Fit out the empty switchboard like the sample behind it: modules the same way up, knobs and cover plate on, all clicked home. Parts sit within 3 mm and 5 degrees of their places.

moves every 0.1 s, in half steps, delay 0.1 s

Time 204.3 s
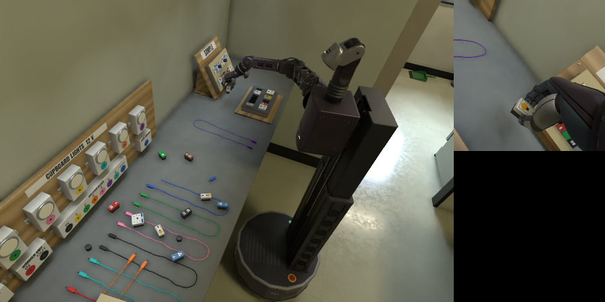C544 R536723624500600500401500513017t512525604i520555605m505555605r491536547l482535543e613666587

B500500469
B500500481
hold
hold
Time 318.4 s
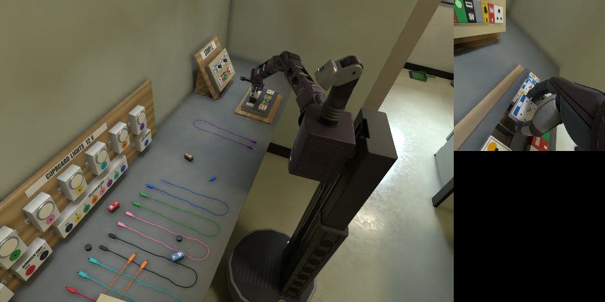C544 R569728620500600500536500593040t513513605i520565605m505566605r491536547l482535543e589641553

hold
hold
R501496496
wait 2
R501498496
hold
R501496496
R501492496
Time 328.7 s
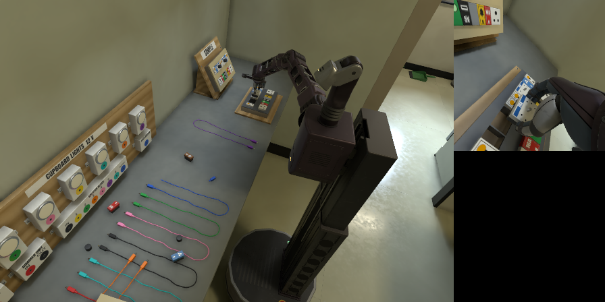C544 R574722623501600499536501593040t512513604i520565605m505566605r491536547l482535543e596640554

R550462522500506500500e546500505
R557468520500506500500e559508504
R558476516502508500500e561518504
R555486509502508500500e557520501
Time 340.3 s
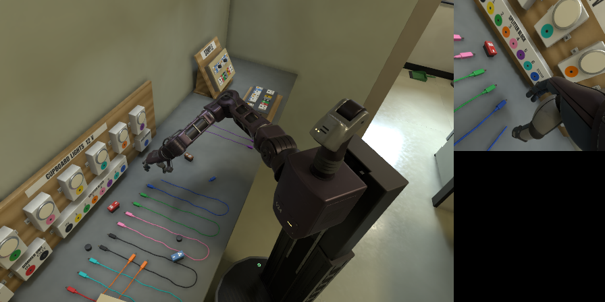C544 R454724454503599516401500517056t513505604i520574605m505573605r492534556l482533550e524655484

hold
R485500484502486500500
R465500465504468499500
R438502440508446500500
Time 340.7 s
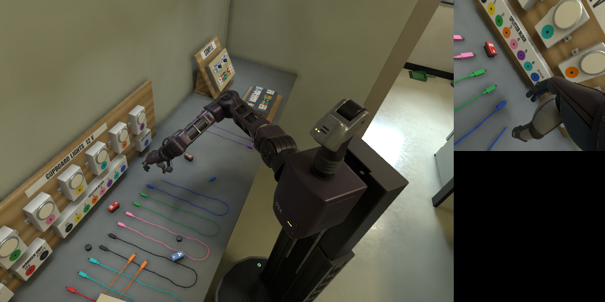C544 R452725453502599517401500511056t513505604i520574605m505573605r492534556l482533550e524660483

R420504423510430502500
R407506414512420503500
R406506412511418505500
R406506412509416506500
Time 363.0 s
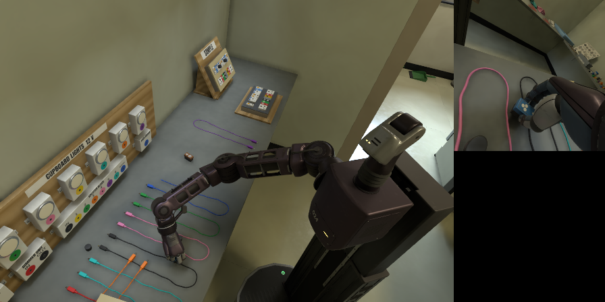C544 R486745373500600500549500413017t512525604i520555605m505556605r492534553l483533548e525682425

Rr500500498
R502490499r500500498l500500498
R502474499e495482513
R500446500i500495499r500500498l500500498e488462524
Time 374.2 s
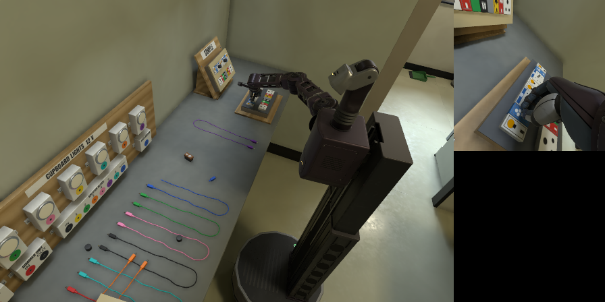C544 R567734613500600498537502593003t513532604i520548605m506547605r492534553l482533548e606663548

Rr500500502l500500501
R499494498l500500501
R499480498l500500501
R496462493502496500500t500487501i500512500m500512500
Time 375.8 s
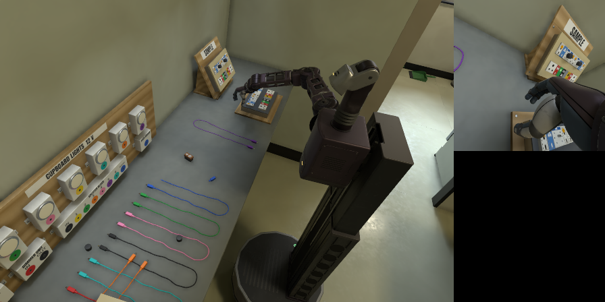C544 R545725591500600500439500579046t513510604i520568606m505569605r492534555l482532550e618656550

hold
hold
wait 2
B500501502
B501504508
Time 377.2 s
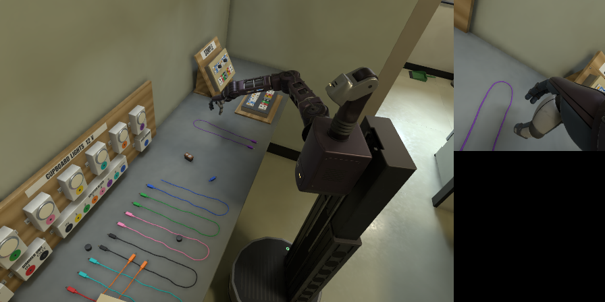C544 R501725554500600500422500563046t513510604i520568606m505569605r492534555l482532550e582656530

B510535572
B511537577
B511539580
B511539581
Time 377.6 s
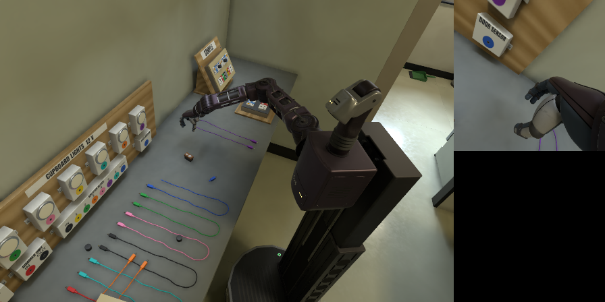C544 R468725508500600500410500544046t513510604i520568606m505569605r492534555l482532550e553656504

B511540582
B511540583
B511540583
B510539581
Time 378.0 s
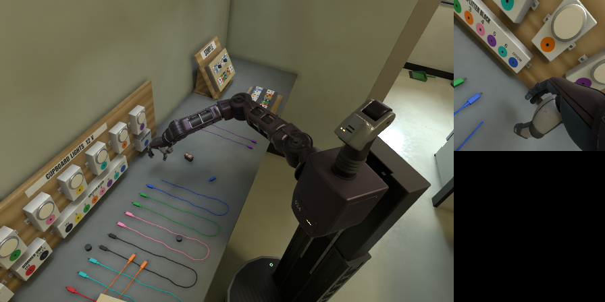C544 R448725459500600500403500523046t513510604i520568606m505569605r492534555l482532550e529656469

B510538580
B510536575
B510534571
B510532567
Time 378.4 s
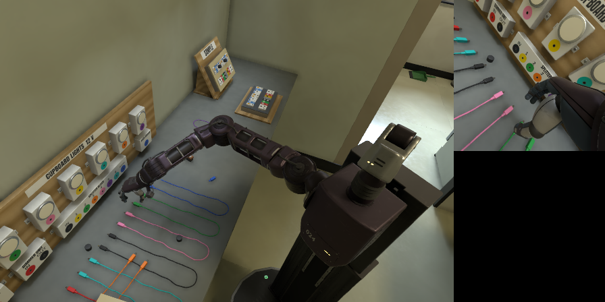C544 R438725403500600500400500500046t513510604i520568606m505569605r492534555l482532550e515657432

B509529562
B508526554
B507523548
B506519540
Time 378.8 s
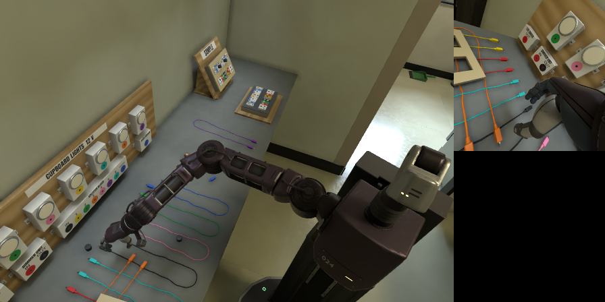C544 R439725360500600500402500482046t513510604i520568606m505569605r492534555l482532550e510657403

B505515532
B504511523
B502507515
B501503507
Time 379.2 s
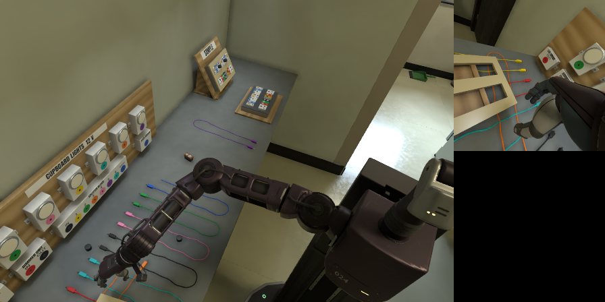C544 R443725338500600500404500474046t513510604i520568606m505569605r492534555l482532550e509657390

hold
hold
hold
hold
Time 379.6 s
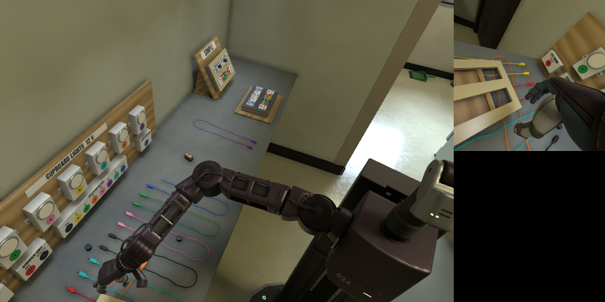C544 R443725337500600500404500473046t513510604i520568606m505569605r492534555l482532550e509657390

R510498486500486500500
R515500471500468500500
R525502448500446500500
R533504432500428500500
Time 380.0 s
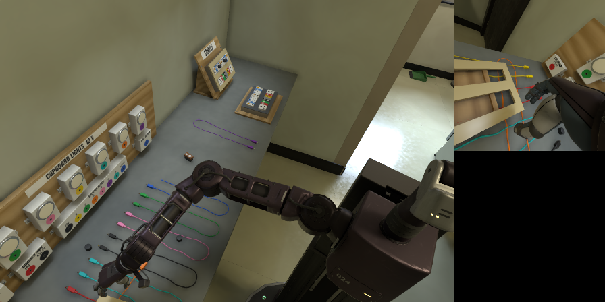C544 R445725333500600500409500459046t513510604i520568606m505569605r492534555l482532550e509657389

R535504422500420500500
R538504419500416500500
R535506424500420502500
R533512432498426501500
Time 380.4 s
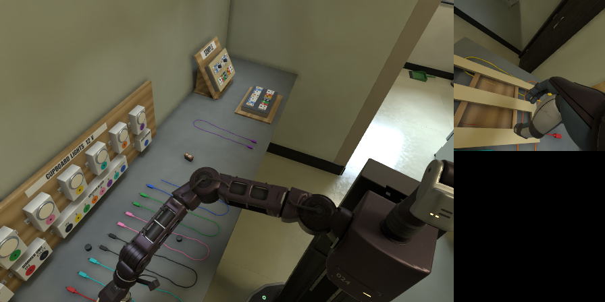C544 R452726318500600501444501417046t513510604i520568606m505569605r492534555l482532550e506661382

R526528451498446500500
R517544473500470500500
R509544490500488500500
R504534499
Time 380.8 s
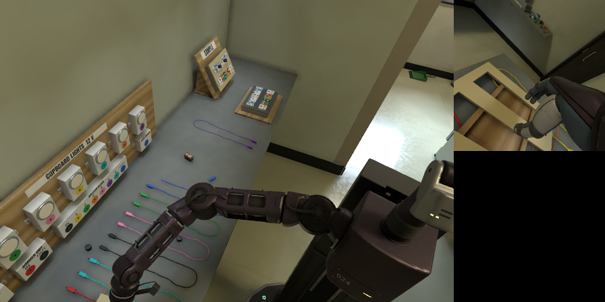C544 R456733309500600500474500404046t513510604i520568606m505569605r492534555l482532550e506667374

R502516500
R502504500
hold
hold
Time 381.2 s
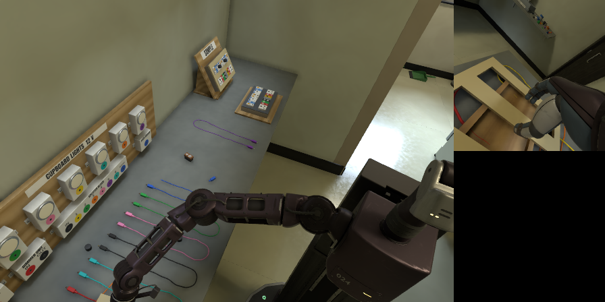C544 R456736309500600500474500403046t513510604i520568606m505569605r492534555l482532550e506668373

hold
R502508500
R500520502502498500500
R500534502
R501542502
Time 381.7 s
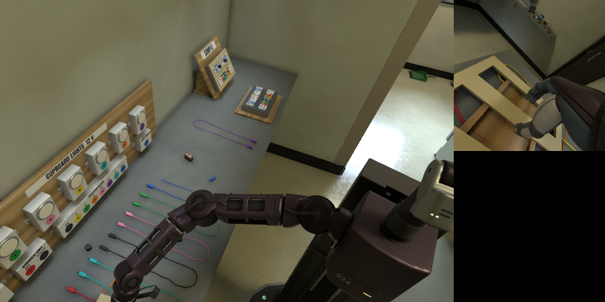C544 R455739309500600500475500403046t513510604i520568606m505569605r492534555l482532550e506671371

R502538500
R502524500
R502510499
R502502500
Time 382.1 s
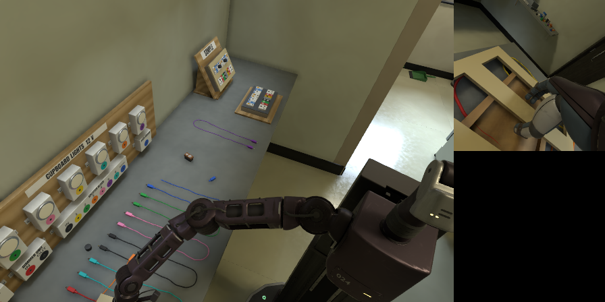C544 R455746310500600501475501403046t513510604i520568606m505569605r492534555l482532550e507674369

hold
Rt500507500i500494500m500494500
Rt500513500i500488500m500488500
Ri500488500m500488500
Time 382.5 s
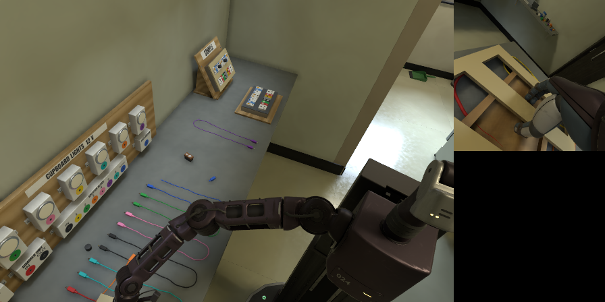C544 R455746310500600501475501403035t513515604i520563606m505564606r492534555l482532550e507674369

Rt500505499i500497499m500497499l500500499
Rt501510497i499496498m500497498r500500498l501500498
Rt502517495i499493497m500494497
Rt502517496i499492498r500500497l501500498
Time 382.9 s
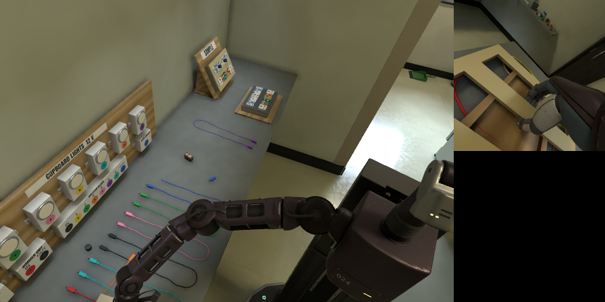C544 R455746310500600501475501403026t513521604i520560605m506560605r492534554l482532549e507674369

Ri499491498m499492497l501500498
Rr500500498
Rt501515496r500500498l500500498
Rt501516496m500492498r500500498l500500498
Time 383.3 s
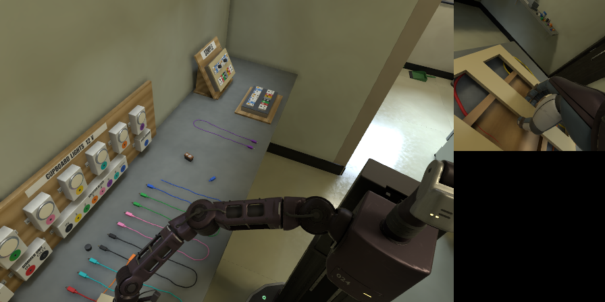C544 R455746310500600501475501403025t513521604i520559605m505559604r492533551l483533546e507674369

hold
R504490499r500500498l500500498
R504474499
R502444500e494462523
R502410500r500501499l500501499e492444533
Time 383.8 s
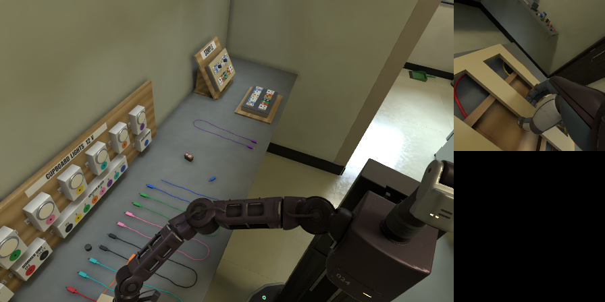C544 R455743309500600501475501403025t513521604i519559605m505559605r492533549l482533544e506671371

R517398506
R539410516
R555440521r499501499l500501499
R558470522
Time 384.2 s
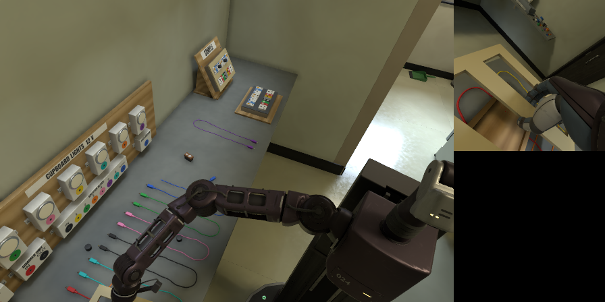C544 R461724312500600501475501403025t513521604i519559605m505559605r492534548l482534543e507660383

R548490515498500500500
hold
R508500500t500516495r500501499l500501500
hold
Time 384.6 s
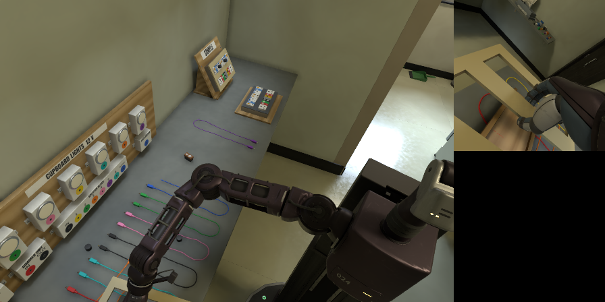C544 R467723314500600500475500403025t513521604i519559605m505559605r491535548l482534543e508658388

hold
R502498500
hold
B499499498
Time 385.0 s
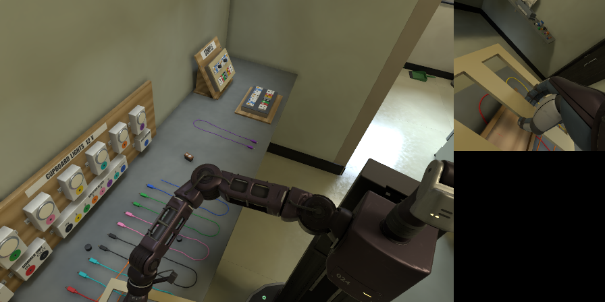C544 R467723314500600500475500403025t512521604i519559605m505559605r491536547l482535543e508658388

B496495492
B491490484
B486485475
B481480466
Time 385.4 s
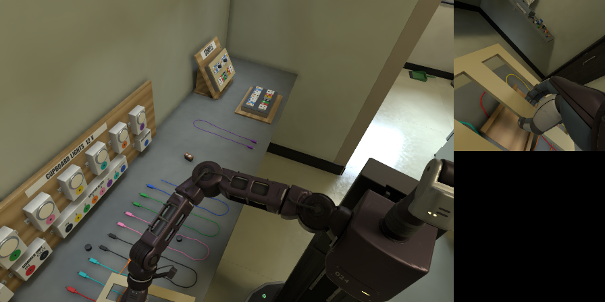C544 R465723325500600500471500404025t512521604i519559605m505559605r491536547l482535543e509658398

B476475457
Rt502516496r500501500 B472471450
B469468444
B465464438
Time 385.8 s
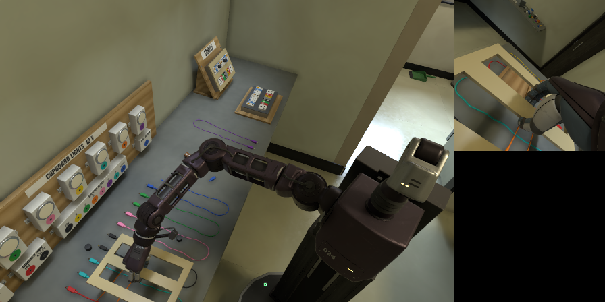C544 R461723359500600500459500409025t512521604i519559605m505559605r491536547l482535543e515658430

B461461432
B458459427
B456457424
B454455420
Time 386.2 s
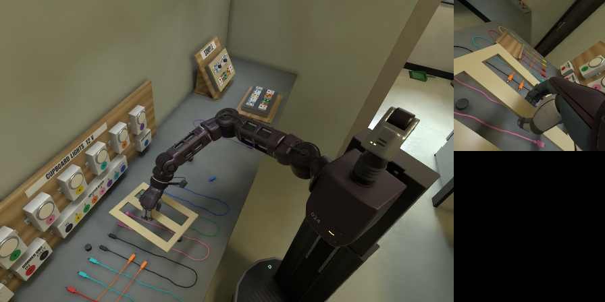C544 R465723425500600500439500421025t512521604i519559605m505559605r491536547l482535543e532658476

B453454418
B453454418
B452453417
B452453417
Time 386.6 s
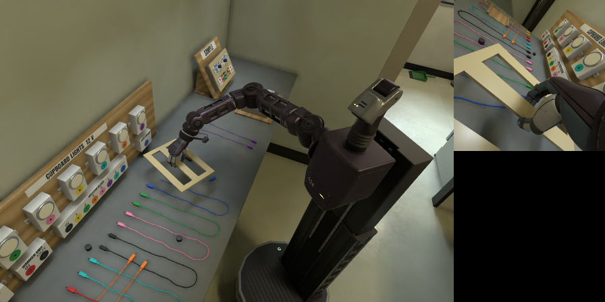C544 R485723489500600500421500438025t512521604i519559605m505559605r491536547l482535543e563658523

B454455419
B455456422
B458459427
Rt503516495 B460460430
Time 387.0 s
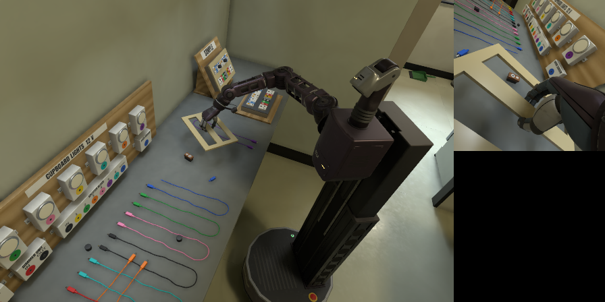C544 R515723538500600500410500456025t512521604i519559605m505559605r491536547l482535543e602658559

B464463435
B467466441
B471470448
B476475457
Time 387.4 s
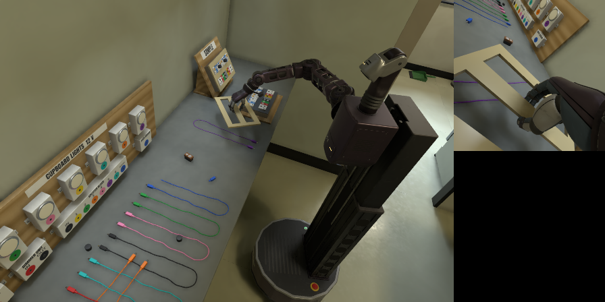C544 R549723577500600500404500473025t513521604i519559605m505559605r491536547l482535543e637658580

B480480465
B485484473
B490489481
B495494490
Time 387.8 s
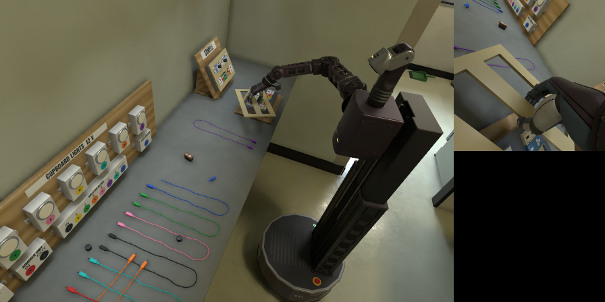C544 R571723594499600500401499483025t513521604i520559605m505559605r491536547l482535543e655658587

hold
hold
hold
hold
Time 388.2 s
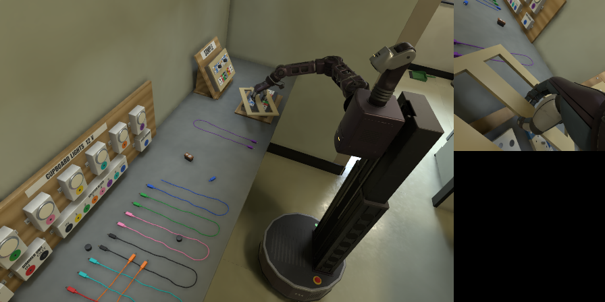C544 R572723595500600500401500484025t513521604i520559605m505559605r491536547l482535543e656658587

Rt500516496i500492499
hold
hold
hold
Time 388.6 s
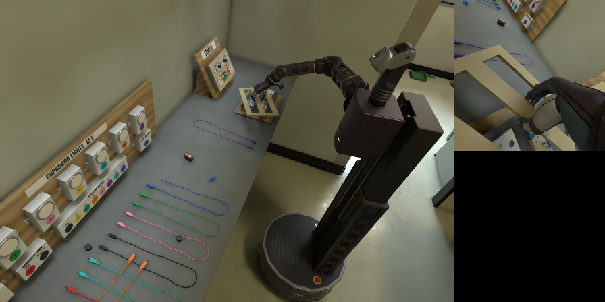C544 R572723596500600500401500484025t512521604i520559605m505559605r491536547l482535543e656658588

R506498518500510500500
R514498544500522500500
R525498578500540500500
R533498602500552500500
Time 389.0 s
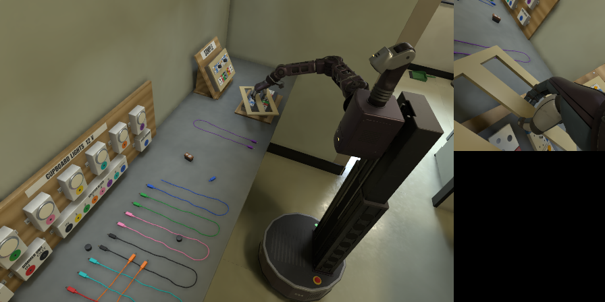C544 R575723605500600500400500499025t512521604i520559606m506559605r491536547l482535543e658657588

R536500609502554500500
R531506602502550500500
R522520571502536500500t503517495
R511534540500520500500
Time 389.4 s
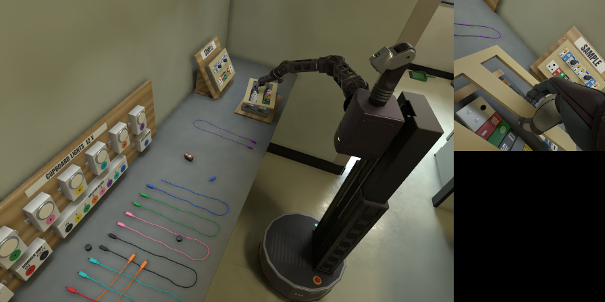C544 R581724623500600500405500530025t512521604i520559606m506559605r491536547l482535543e658658588

R505536514500508498500
R502526500
R501512496
R501504496502500500500
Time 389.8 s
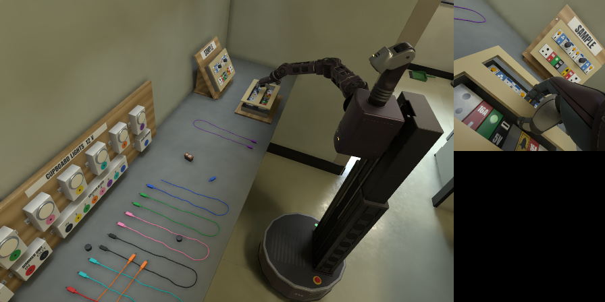C544 R582730627500600500407501536025t513521604i520559606m506559605r491536547l482535543e656660587

hold
hold
hold
R501498496501500504500
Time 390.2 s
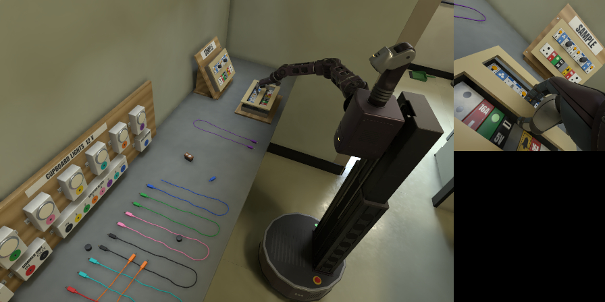C544 R582731627500600500407500536025t513521604i520559606m506559605r491536547l482535543e656660587

R503500497502500509500
R507504496503500515500
R510506494502500517500
R509508496503500513500
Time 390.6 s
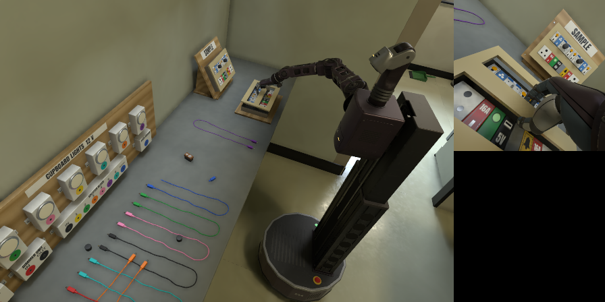C544 R583732627491600502407491536025t513521604i520559606m506559605r491536547l482535543e659660587

R505510497502500509500
R501508496
R499506496
hold
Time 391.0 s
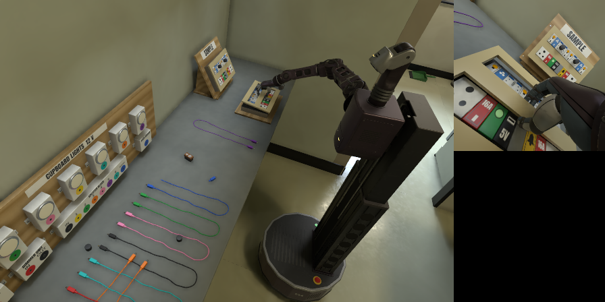C544 R583734627487599502407487535025t513521604i520559606m506559605r491536547l482535543e660661587

hold
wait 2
R497498497
R496498499
R494498499
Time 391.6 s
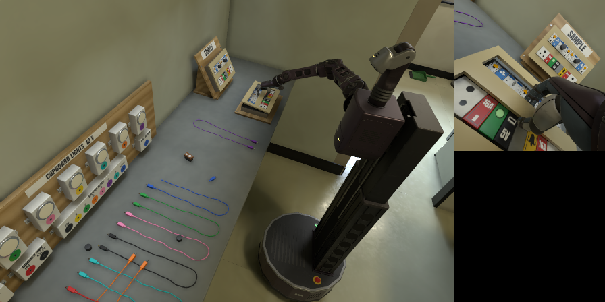C544 R583734627487599502407487535025t513521604i520559606m506559605r491536547l482535543e659661587

R494498499498500500500
Rt500512497i499494498m500494498
Rt500504499i500498499m500498499
R497496497t500499500i500501500m500501500
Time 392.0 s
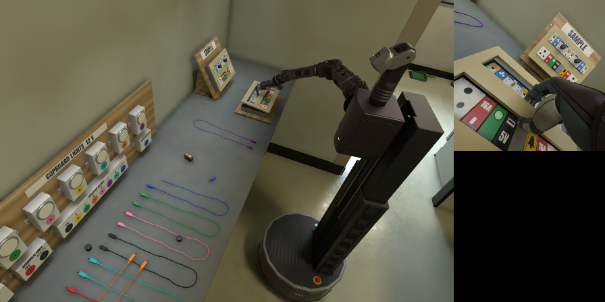C544 R582734627488599501407488536025t513520604i520559605m506559605r491536547l482535543e658662587

R499494498t500497500i500504500m500504500
Rt500497500i500506500m500505500
hold
Rt500498500r500498502l500498502
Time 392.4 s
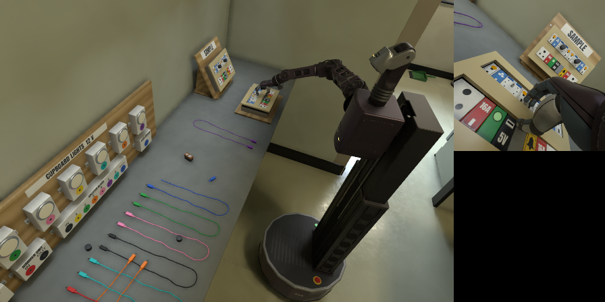C544 R582734627487599501407488536033t513517604i520563605m506563605r491536547l482535543e658662587

Rt500498500r500499502l500499502
Ri500499500r500498505l501498505
Rr500500504l500500503
R499496496501500496500t500505500i499495500m500496500r500499506l501499505
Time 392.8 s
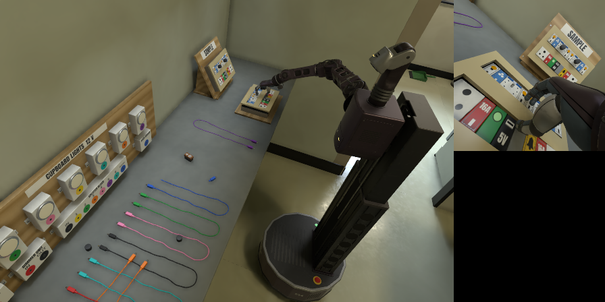C544 R582734627487599501407488535036t513515604i520565605m506564605r492534551l482533546e658662587

R497490495499500487500t500505500
R495488495498500483500i500495500m500496500
R495492497498500481500t500503500i500495500m500496500
R497496497499500485500t500503500i500495500m500496500
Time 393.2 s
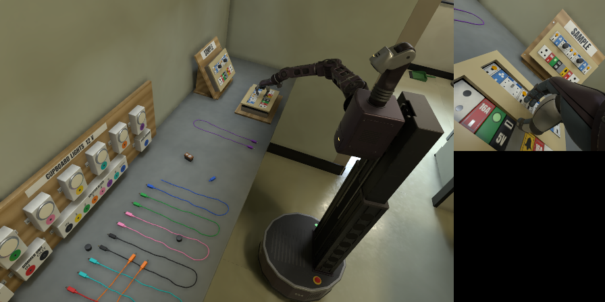C544 R582732627496600500407496536027t513520604i520559605m506560605r492534555l482533550e656661587

R499500498t500503500i500495500m500496500
Rt500503500i500495500m500496500
R501502496t500503500i500495500m500496500
R501508496t500504500i500495500m500496500
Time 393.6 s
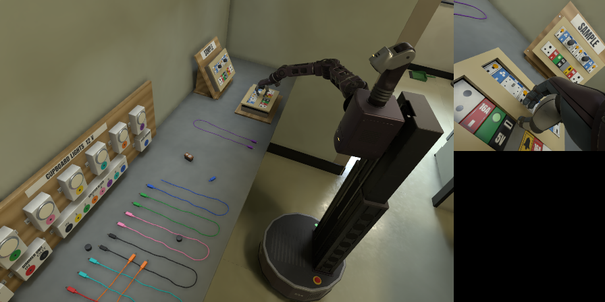C544 R582733627501600500407501536017t513523604i520553605m506554605r492534556l482533550e655661587

R501520496i500495500m500496500
R500526498t500504500i500496500m500496500
R500526498t500504500m500495500
R500528498
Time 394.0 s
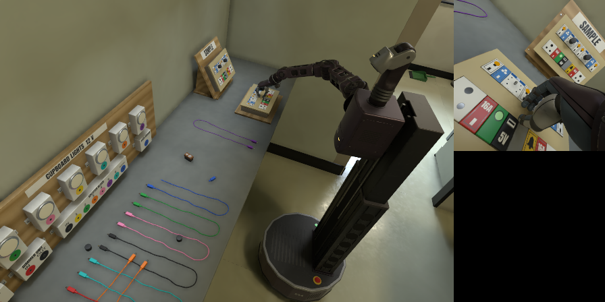C544 R582735627500600500407500536010t513526604i520548605m506550605r492534556l482533550e654663587

R498534500t500504500
R496538499
hold
R494526499t499500501i500503500m500503500e494498501
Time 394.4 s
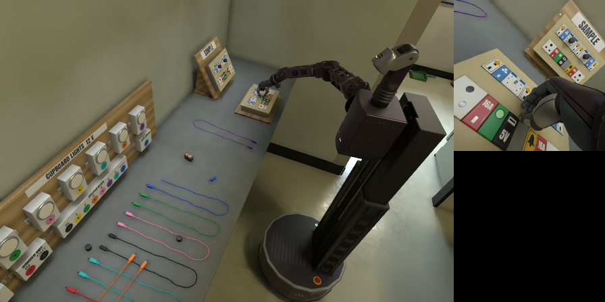C544 R583735627500600500407500536006t514528604i520547605m506547605r492534556l482533550e653664586

R494506499e505488503
R494496499t499500501
R498494500
hold
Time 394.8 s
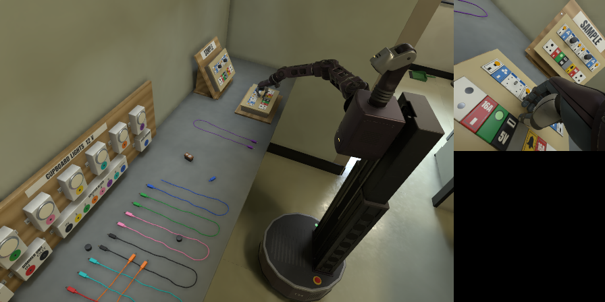C544 R582735627501600500407501535010t513528605i520550605m506550605r492534556l482533550e654662587

hold
R499496494
Rt500502499i500498500m500499500
R499494496t501507498i500497499m499498499r500500499
